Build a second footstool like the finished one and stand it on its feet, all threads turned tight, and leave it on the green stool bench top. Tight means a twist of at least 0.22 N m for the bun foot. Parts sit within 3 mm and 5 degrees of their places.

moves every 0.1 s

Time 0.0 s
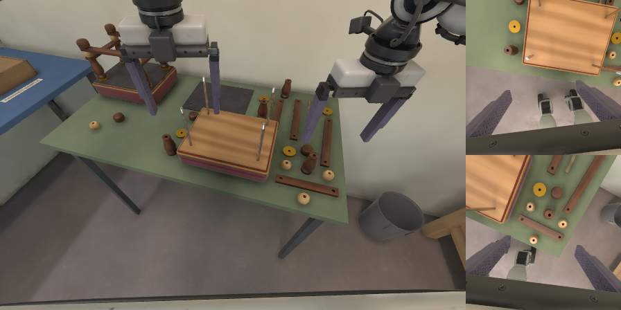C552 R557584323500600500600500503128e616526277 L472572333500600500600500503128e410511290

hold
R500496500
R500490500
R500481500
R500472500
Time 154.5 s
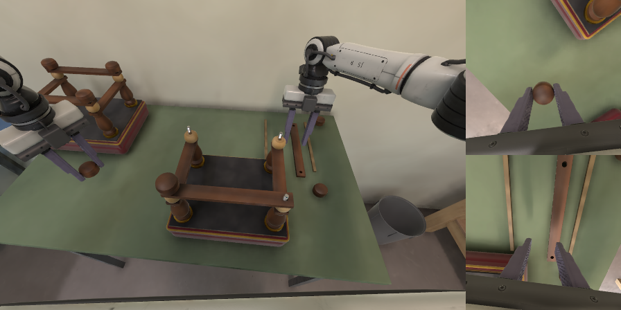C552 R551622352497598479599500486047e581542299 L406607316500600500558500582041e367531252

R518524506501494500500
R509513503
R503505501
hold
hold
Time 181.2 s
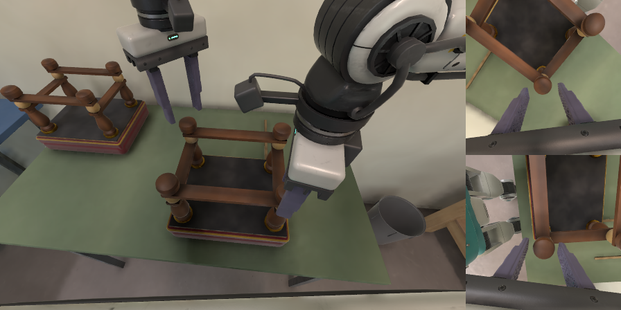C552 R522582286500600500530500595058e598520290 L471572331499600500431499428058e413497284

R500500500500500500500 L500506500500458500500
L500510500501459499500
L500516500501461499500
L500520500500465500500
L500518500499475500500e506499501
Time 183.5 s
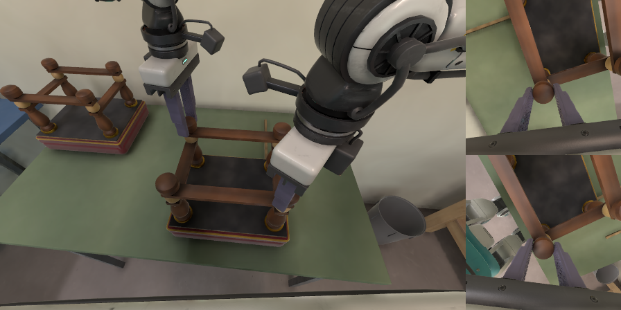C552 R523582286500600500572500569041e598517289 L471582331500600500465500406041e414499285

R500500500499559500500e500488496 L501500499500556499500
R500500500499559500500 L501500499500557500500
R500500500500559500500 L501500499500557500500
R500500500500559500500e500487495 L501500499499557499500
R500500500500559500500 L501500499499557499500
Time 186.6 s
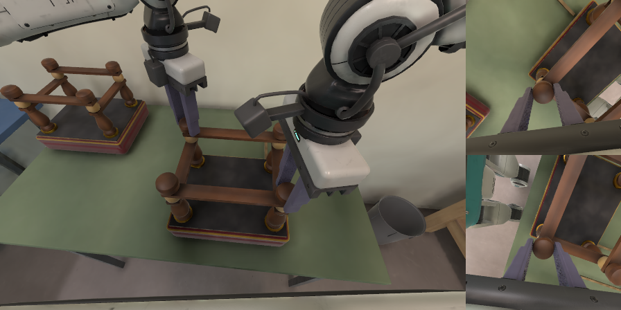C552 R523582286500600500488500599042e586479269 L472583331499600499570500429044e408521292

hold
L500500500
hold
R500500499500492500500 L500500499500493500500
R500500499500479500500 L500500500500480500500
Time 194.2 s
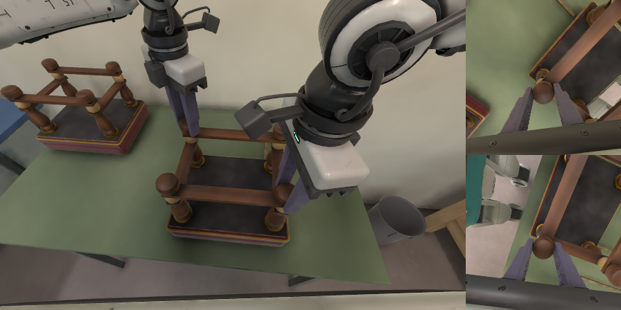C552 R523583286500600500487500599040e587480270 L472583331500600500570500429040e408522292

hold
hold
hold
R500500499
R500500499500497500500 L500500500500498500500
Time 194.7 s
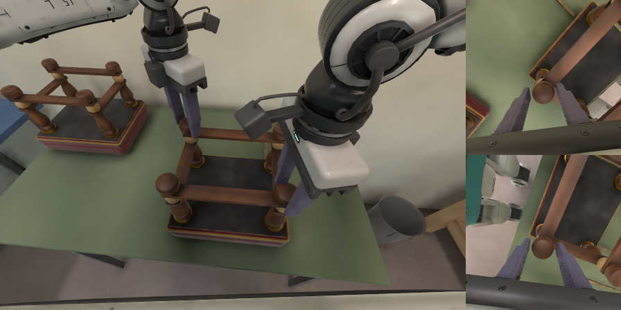C552 R523583286500600500486500599052e587480270 L472583331500600500570500429052e408522292

R500500499500486500500 L500500500500486500500e501494499
R500500500500472500500 L500500500500472500500
R500500500500458500500 L500500500500458500500
R500500500500447500500 L500501500500447500500
R500500500500442500500 L500500500500442500500
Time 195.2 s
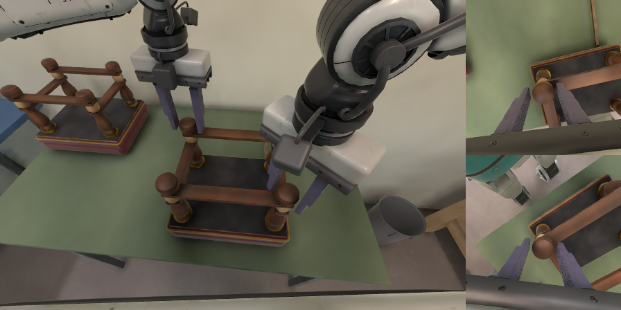C552 R523583286500600500424500565052e591486274 L472583331500600500600500493052e408519291

R500500500500441500500e508516510 L500500500500442500500
R500500501500441500500 L500500500500442500500
R500500500500441500500 L500500500500441500500e502492499
R500501500500441501500 L500500500500441500500
R501501500500441501500e506515507 L500500500500441500500
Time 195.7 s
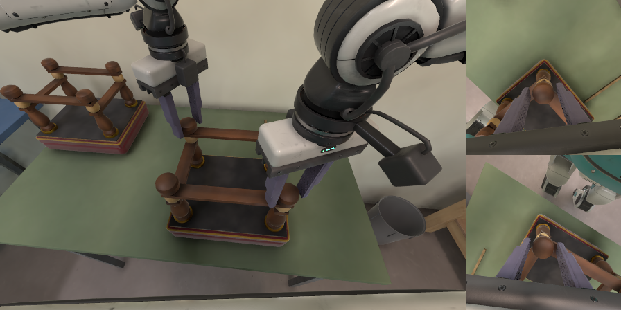C552 R522583286500600499404500470052e595496280 L472583331500600500560500580052e408516290

R500500500500441500500 L500500500500441500500
R500500500501441500500 L500500500500441500500
R500500500500441500500 L500500500500441500500e502489497
R500500500500441500500 L500500500500442500500
R500500500500441500500e502512505 L500499500500442500500
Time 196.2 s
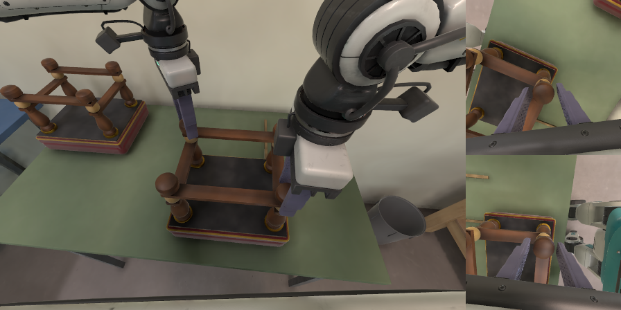C552 R522583286500600500496500400052e597504284 L472583331500600500446500584052e409511289

R500500500500441500500 L500500500500441500500
R500500500500441500500e502511505 L501500500500441500500
R500500500500441500500 L500500500500442500500
R500500500500441500500 L500500500500442500500
R500500500500441500500e500512504 L500500500500441501500
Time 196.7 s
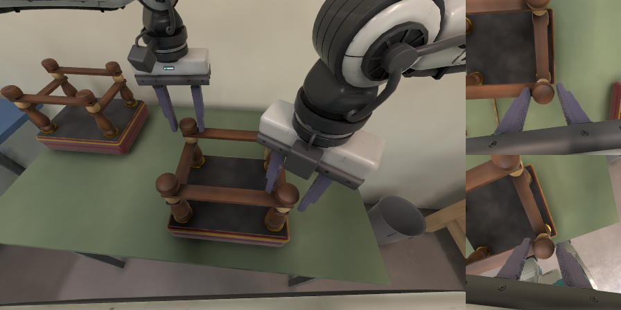C552 R523583286500600500582500443052e598511287 L472583331500600500400500500052e410507288

R500500500500441500500 L500500500500441501500e506487496
R500500500500441500500 L500499500500441500500
R500500500500441500500e500509503 L500499500500441500500
R500501500500441500500 L500500500500442500500
R500500500500441500500 L500500500500442501500
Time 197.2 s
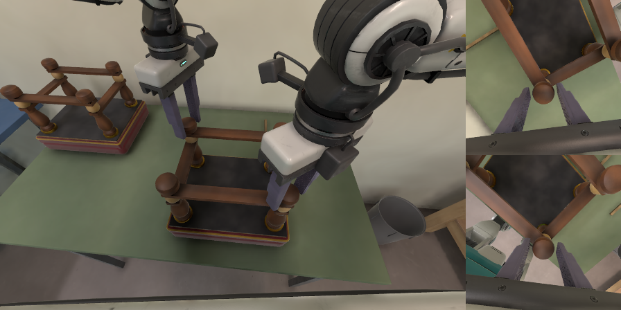C552 R523583286500600500581501559052e598517289 L472583331500600500466500406052e413501286

R500500500500443500500e500509503 L500500500500443501500
R500500500501452500500 L500500500500452500500
R500500500501464500500 L500500500500465500500
R500500500500480500500 L500500500500481500500
L500500500500493500500
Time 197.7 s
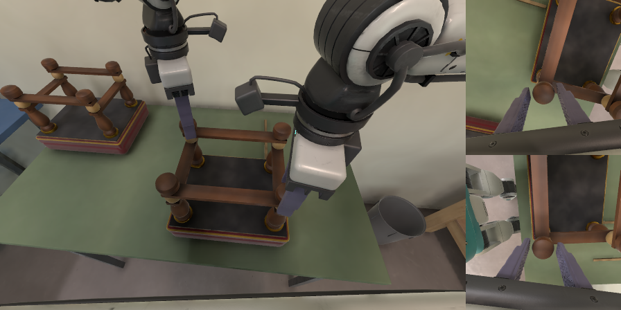C552 R523583286499600500527500596052e598521290 L472583331500600500531500405052e416496284

hold
hold
R500500500500500500460 L500500500500501500460
R500500500500500500460 L500500500500501500460
R500500500500500500460 L500500500500500500460
L500500500500500500460
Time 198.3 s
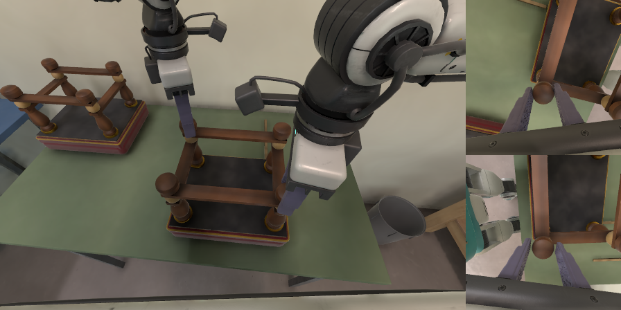C552 R523583286499600500527500596041e598521290 L472583331500600500531500405041e416496284

R500500501500500500460 L500500500500500500490
L500500500500500500490
R500500500500502500500 L500500500500502500490
R500500500500514500500 L500500500500514500500
R500500500500528500500 L500500500500528500500
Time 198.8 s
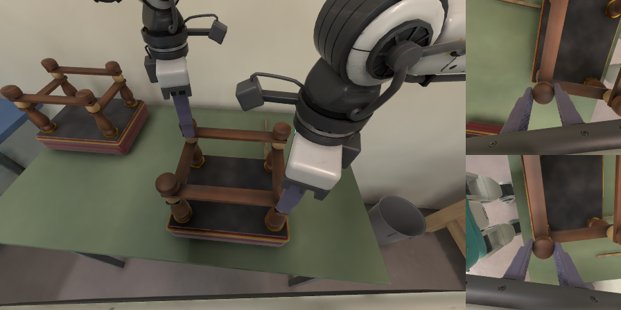C552 R523583286499600500536500593041e598521290 L472583331500600500523500403040e416497285

R500500500500543500500e500490498 L500500500500542500500e496506502
R500500501500553500500 L500500500500553500500
R500500500500558500500 L500500500500558500500
R500500500500559500500e500488496 L500500500500559500500
R500500500500559500500 L500500500500559499500
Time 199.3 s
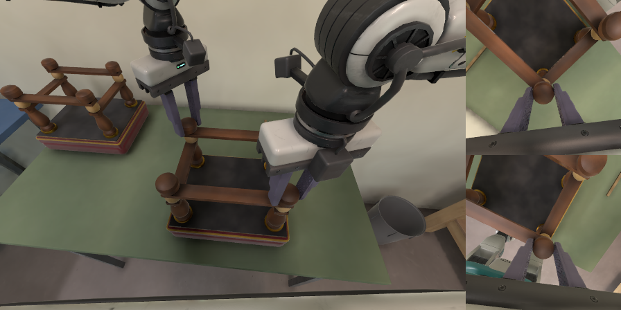C552 R523583286499600500599501512041e598515288 L472583331500600500425500434040e413502287

R500500500499559500500 L500500500499558499500
R500500500499559500500e499488496 L500500500500558500500
R500500500500559500500 L500500500500559500500
R500500500500559499500 L500500500500559500500e497508502
R500500500500559500500e497486495 L500500500500559500500
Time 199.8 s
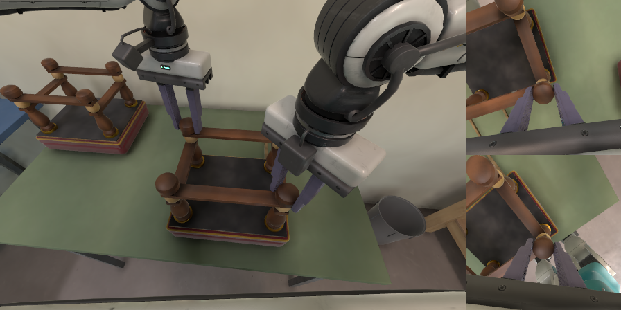C552 R523583286500600500555500416041e598509286 L472583331500600500407500537040e410508288

R500500500499559500500 L500500500500559500500
R500500500499559500500 L500500500499559500500
R500500500499559500500e497486494 L500500500499559500500
R500500500499559500500 L500500500500559499500
R500500500499559500500 L500500500499559499500e498506501
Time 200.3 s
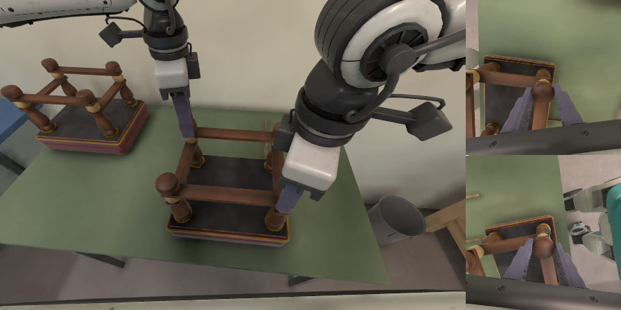C552 R523583286500600500449500414041e597502283 L472583331500600500493500600040e409513290

R500500500499559500500 L500500500499559500500
R500500500499560500500e496485493 L500500500499559500500
R500500500500560500500 L500500500499558500500
R500500500500559500500 L500500500499558500500
R500500500500559500500e494483490 L500500500499559500500
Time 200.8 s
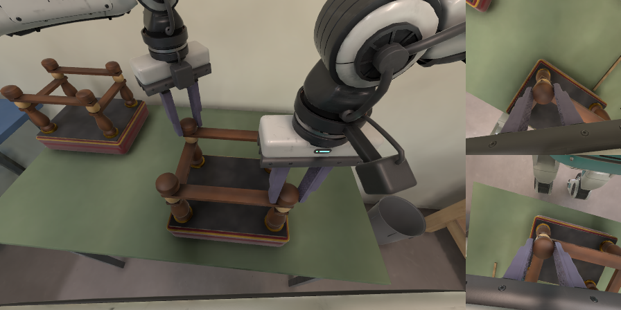C552 R523583286500600500400500498041e594494279 L472583331500600500580500560040e408517291

R500500500500559500500 L500500500500559500500
R500500500500559500500 L500500500500559500500e501503501
R500500500500559500500 L500500500500559500500
R500500500500557500500e489481488 L500500500500557500500
R500500500500547500500 L500500500500548500500
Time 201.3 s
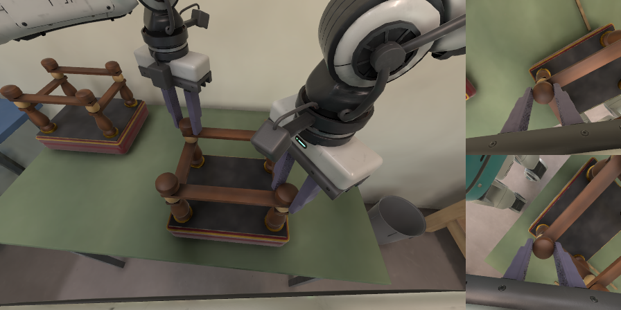C552 R523583286499600500453500588041e590484273 L472583331500600500590500456040e408520291

R500500500500535500500 L500500500500536500500
R500500501500520499500 L500500500500520500500
hold
R500500500500501500500
hold
R500500500500500500511 L500500500500500500511
